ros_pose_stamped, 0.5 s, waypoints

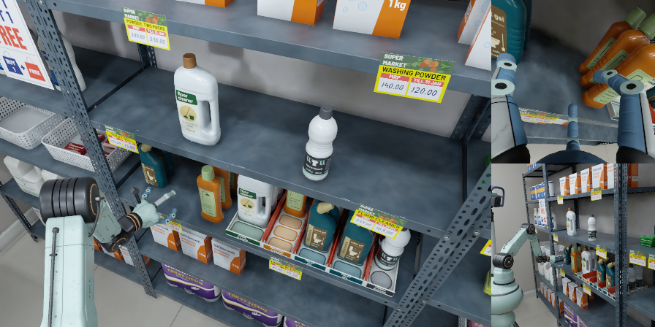R 600 214 107, 95 -16 -25, -16 -99 1, 106, tips 0 -95 141, 37 22 147, -40 22 147. Base. Camera -39 -378 1071, 66 30 -69, 41 -91 0
pose: {position: {x: 0.5999, y: 0.2142, z: 0.1074}, orientation: {x: 0.789, y: -0.061, z: 0.608, w: 0.055}}
gripper: {position: 0.1061}
thumb: {thumb_x: 0.0000, thumb_y: -0.0949, thumb_z: 0.1407}
index: {index_x: 0.0371, index_y: 0.0216, index_z: 0.1469}
middle: {middle_x: -0.0396, middle_y: 0.0221, middle_z: 0.1468}
base: {forward: 0.0000, left: 0.0000, turn_left: 0.000}

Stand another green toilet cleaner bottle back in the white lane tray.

pose: {position: {x: 0.6201, y: 0.3163, z: 0.1060}, orientation: {x: 0.793, y: -0.067, z: 0.604, w: 0.051}}
gripper: {position: 0.1058}
thumb: {thumb_x: 0.0000, thumb_y: -0.0948, thumb_z: 0.1408}
index: {index_x: 0.0373, index_y: 0.0217, index_z: 0.1469}
middle: {middle_x: -0.0398, middle_y: 0.0219, middle_z: 0.1460}
